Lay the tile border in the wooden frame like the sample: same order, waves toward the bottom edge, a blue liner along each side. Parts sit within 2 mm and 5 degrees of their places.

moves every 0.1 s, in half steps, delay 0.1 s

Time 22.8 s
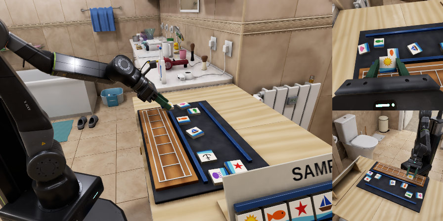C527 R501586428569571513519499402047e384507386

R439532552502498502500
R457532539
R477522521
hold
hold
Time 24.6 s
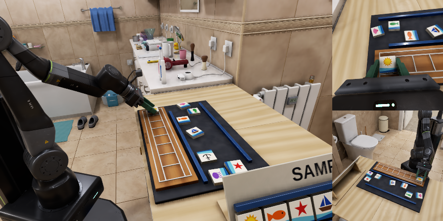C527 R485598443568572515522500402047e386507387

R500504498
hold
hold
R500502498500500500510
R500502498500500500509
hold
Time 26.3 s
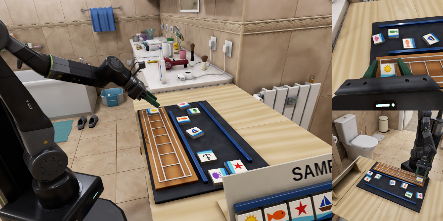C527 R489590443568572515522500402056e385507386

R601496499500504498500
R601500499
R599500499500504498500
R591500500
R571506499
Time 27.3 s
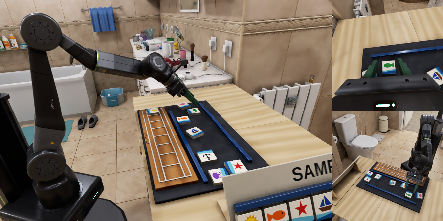C527 R529589443569571512517500401056e411510404

R498504500
R502526498
R504548499500502500500
R502550498
R500538498
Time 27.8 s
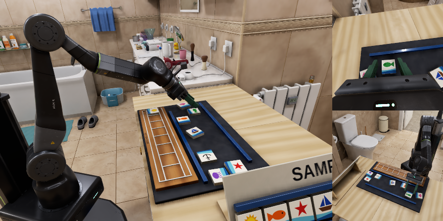C527 R529595444569571512516500401056e414511405

R498526498
R498520500
hold
R498502498
R498498498500500500500
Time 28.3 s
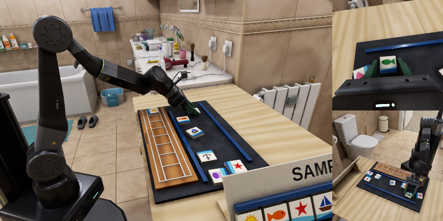C527 R529602444569571511516500401056e417512407

R498498498500500500460
R500498500500500500460
R500498500500500500460
hold
R498498498500500500460
R498498498500500500490
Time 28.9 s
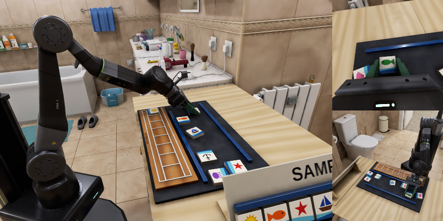C527 R529602444569572511516500401047e418512407

R498498498500500500490
R498498498500500500490
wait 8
R498474498
R497450494
R488444472
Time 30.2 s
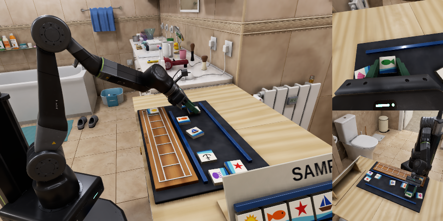C527 R529598443569572511516500401047e416512407

R479448447
R470452419500498500500
R466460403
R463470396500498500500
R463478396
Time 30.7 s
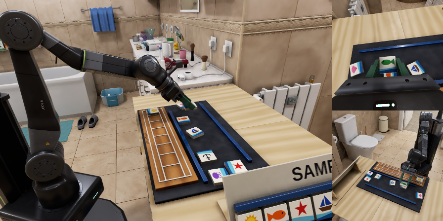C527 R523586425569571513517500402047e403508397

R464488394
R464498394498498502500
R463504396
R463506396
R464512394500500500500
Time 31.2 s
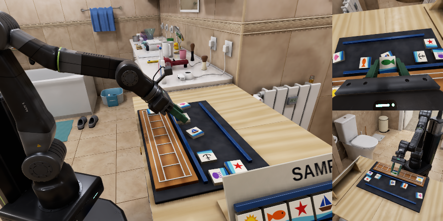C527 R513585397568572514520500402047e389507390

R464520394500498500500
R465526399
R468528407
R475530426498500502500
R483530447
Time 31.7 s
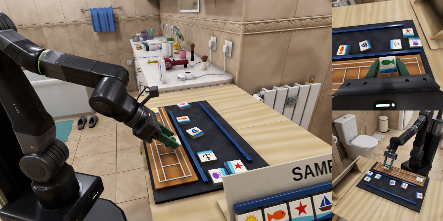C527 R504590373569571515521501402047e385507390

R490520470
hold
hold
hold
hold
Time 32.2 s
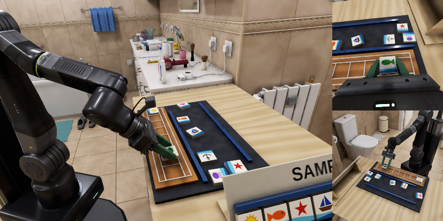C527 R502594365568572514521500402047e387507390

R500500500500498500500
R500500502
hold
R500500500
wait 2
R498510500
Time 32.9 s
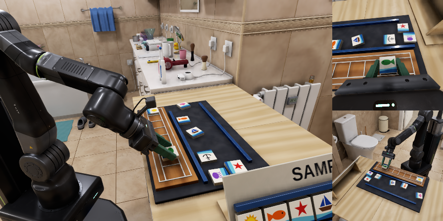C527 R502594365568572515522500402047e387507390

R496520499500502500500
R496522499
R498518502
R500510500
hold
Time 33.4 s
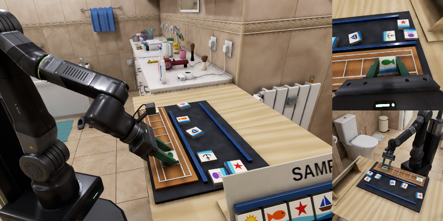C527 R502599365568572514521500402047e389507389

hold
R500502500500500500510
R500502500500500500509
hold
hold
hold
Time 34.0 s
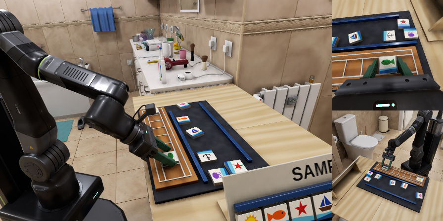C527 R502599365568572515521500402057e390507389

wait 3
R498476500
R504452499
R527444495
R554452489500502500500
R583470483
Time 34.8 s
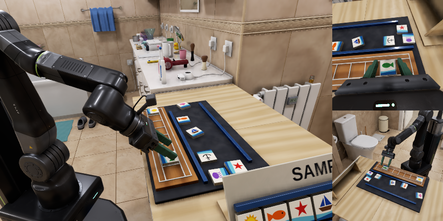C527 R504591365568572514521500402056e388507390

R602486479500504500500
R610496478
R608498478500504498500
R602500477500504498500
R596500478500504498500
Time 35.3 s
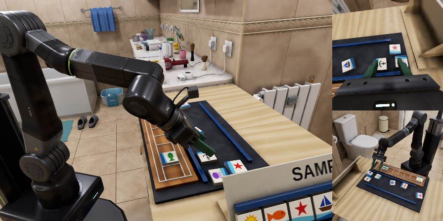C527 R530587359568572513518500402056e410509385

R577506484
R554512489500502498500
R525508493
hold
R498498500
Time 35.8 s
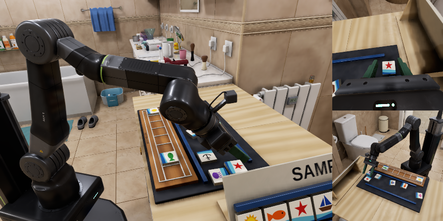C527 R548589356569572511516501401056e427514381

hold
R500504500
R498526500
R498548502500502500500
R498548502
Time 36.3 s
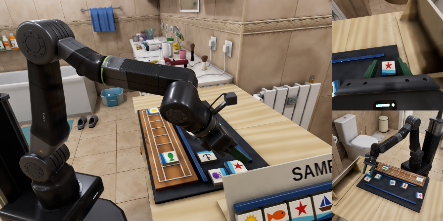C527 R548592355569571511516500401056e428514381

R498534500
R496526499
R496522501
R498510500
hold
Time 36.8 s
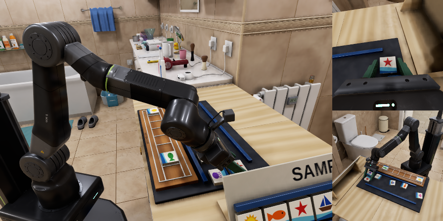C527 R548602356569572511515500401056e431516380

R498498500
R498498502500500500460
R498498502500500498460
R498498500498500498460
hold
R498498500500500500500
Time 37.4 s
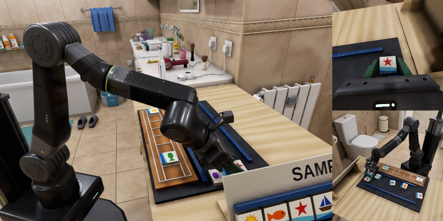C527 R548602355570571510515500401055e431516380

R498498502500500500490
R498498502500500500490
R498498500500500500490
hold
hold
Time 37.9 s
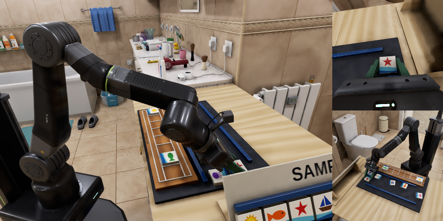C527 R548602356570571510515500401047e431516380

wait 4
R498498502
hold
hold
hold
R498474502
R494450503
R477442521
R460448543500498500500
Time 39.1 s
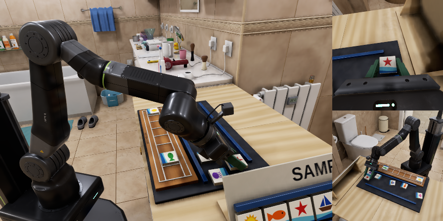C527 R547595356569571510515500401047e429515381

R441452563
R427460575500498500500
R422470583
R422478583500496500500
R423488581
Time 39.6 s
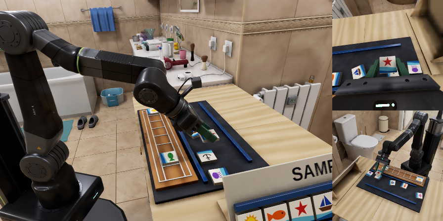C527 R532586373570571511516500401047e408508388

R423496581
R422502583502498500500
R422506583502496500500
R422514583
R425520581500496500500
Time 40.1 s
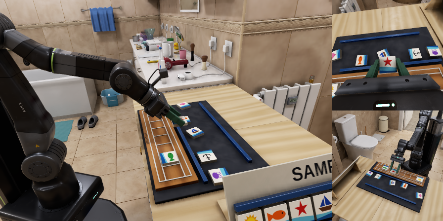C527 R509585397569571513518500402047e385507389

R427524579
R432528574
R444530559502496500500
R460530541
R481520522
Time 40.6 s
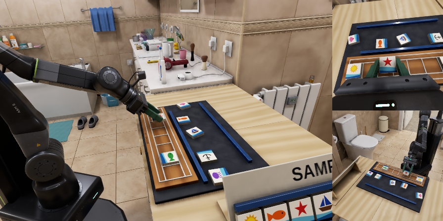C527 R491592416569571514521500402047e374508382

R495508507
hold
hold
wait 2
R502500498
hold
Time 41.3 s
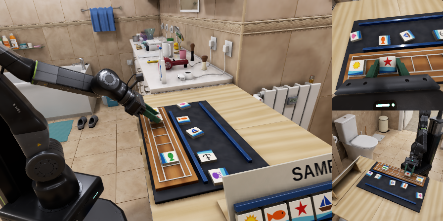C527 R490594418569571515521500402047e375508382

R502500498
hold
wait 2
R500510498
R500522498
R500524500
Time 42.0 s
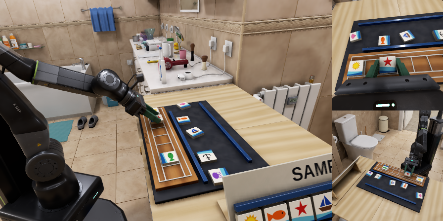C527 R490595417569571515521500402047e375507382

R500518502
R500510500500500502500
R500504500
hold
hold
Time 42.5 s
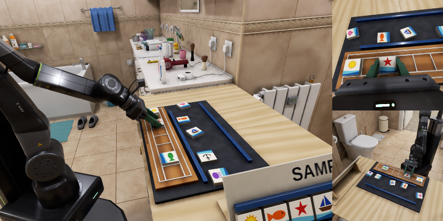C527 R490599417569571515521500402047e378507384

R500502500500500500510
R500502500500500500509
hold
hold
hold
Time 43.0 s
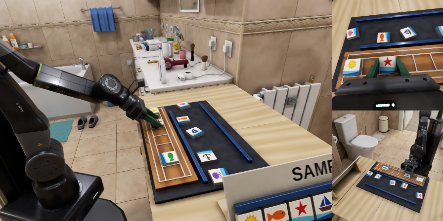C527 R490599417569571515521500402047e378507384

R500500500
hold
hold
R500476500
R506454501
R529448508500502500500
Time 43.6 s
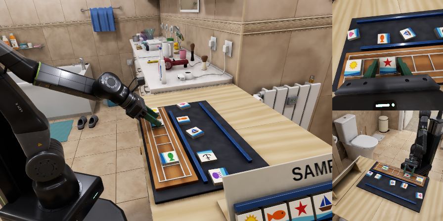C527 R490596417569571515521500402056e377507383

R560458518500502502500
R593476528499504504500
R607492532
R591502528500504502500
R564504519
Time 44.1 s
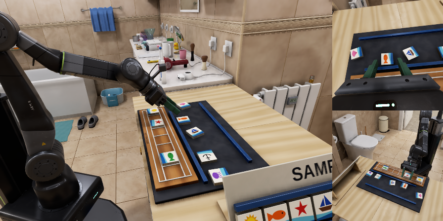C527 R511589424567573513519500402056e390507390

R531502508
hold
R498498498
hold
hold
hold
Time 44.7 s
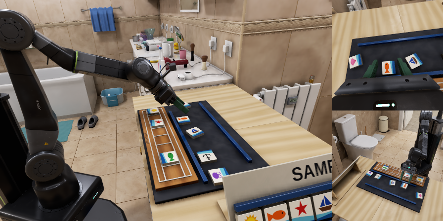C527 R517589425567573512518500402056e398507395

R498498500
hold
R498498500
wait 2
R498526500
R498552500
R500552500
R498536500
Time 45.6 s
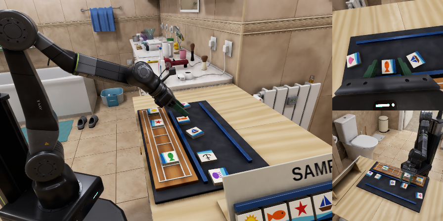C527 R517595426567573512518500402056e401507396

R498526500
R498522498
R500512498
R498502500
R498500500
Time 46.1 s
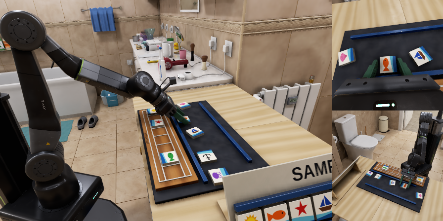C527 R517602426567573512518500402056e405508397

R498500500500500502460
R500498498500500502460
R500498500500500500460
hold
R498500500500500500460
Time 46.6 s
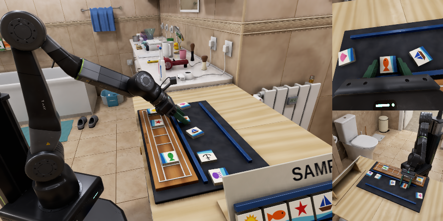C527 R517602426567573512518500402051e405508398

R498500498500500500490
R498500498500500500490
R498500498500500500490
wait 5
R500476498
R498452498500502500500
R490444501500514500500
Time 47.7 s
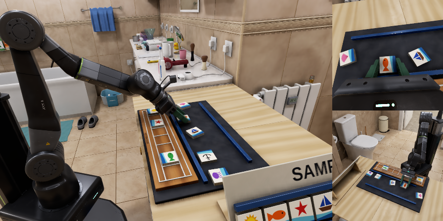C527 R517599426567573512517500402047e404508397

R479450503500530500500
R471460502500544500500
R464472501500554498500
R462486501500558498500
R462496501500558500500
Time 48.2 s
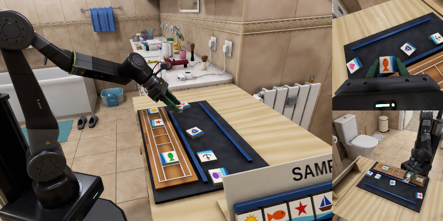C527 R509588426567573487481500402047e397507395

R462500501500560500500
R459500503500560500500
R457500502500558502500
R458502500500558502500
R460502501500560500500
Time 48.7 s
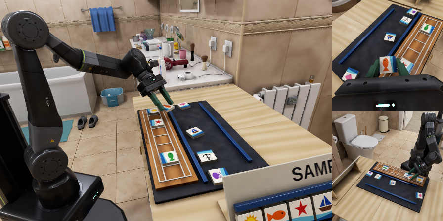C527 R499588427551573454433500426047e402508403

R459504503500560500500
R459512505502556502500
R461520503502552502500
R470528500500542502500
R478530501500530502500
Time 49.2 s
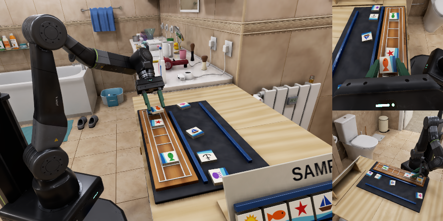C527 R488591428522573435405500469047e409511413

R488518500502516500500
R494504499502506500500
R498500498
hold
hold
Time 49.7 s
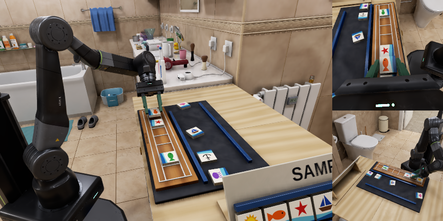C527 R486594428514573434402500479047e412513416

hold
R500510498
R500520498
R500522498
R500518498
R500510498
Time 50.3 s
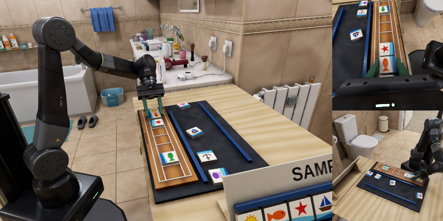C527 R486598428514573433402500479047e414513417

hold
R498500500
hold
R498500500500500500510
R498500498500500500509
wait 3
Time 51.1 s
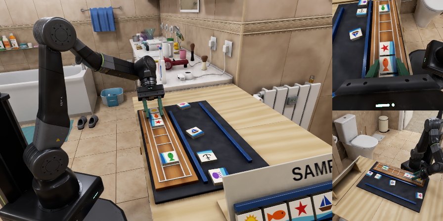C527 R486599428514573433402500479047e414513417

hold
hold
hold
R500476500
R503452496500498500500
R513444478500486500500
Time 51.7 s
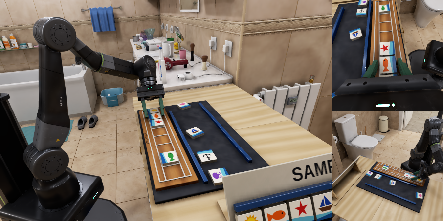C527 R486597428514573433402500479056e413513417

R530450458500470500500
R545460437500456500500
R554472424500446498500
R557486419500440498500
R557494419498440500500
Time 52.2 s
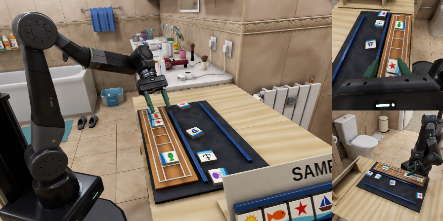C527 R495585416534573441413500450056e405509404

R559498421498440498500
R559500421500440498500
R557500421500440500500
R555500423500442500500
R549500432500448498500
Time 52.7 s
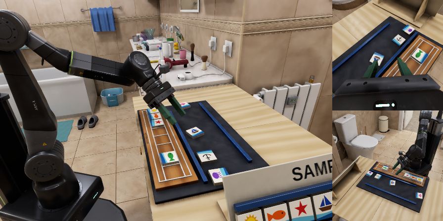C527 R511585394560573468453500412056e395507392

R542498441501454496500
R540498445500458498500
R540500445500462498500
R537502446498462500500
R535508450498462500500
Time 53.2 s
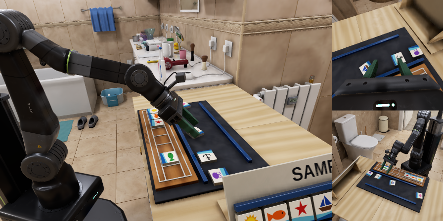C527 R523585378569573496494501400056e399507390

R530518460500466498500
R522522471500476498500
hold
R500502498
hold
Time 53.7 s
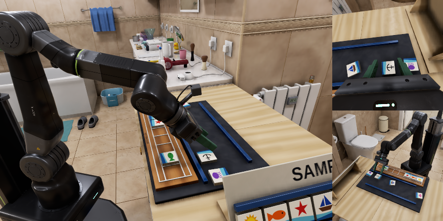C527 R530589368568572513518500402056e409509387

hold
hold
R498526500
R498552500
R498552500
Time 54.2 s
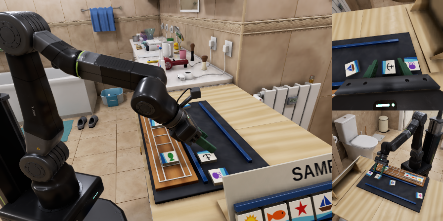C527 R530593369568572513518500402056e410509387

R498536500
R498526500
R498522500
R498512502
hold
